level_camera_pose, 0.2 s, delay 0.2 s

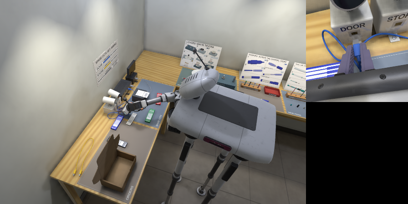R -223 1225 1131, -73 61 30, 34 -6 94, 14. Base. Camera 1276, 4 70 71, 100 -6 0
R444806533427561530534494594014 B500500500

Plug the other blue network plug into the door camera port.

R442805534426561528532497595000
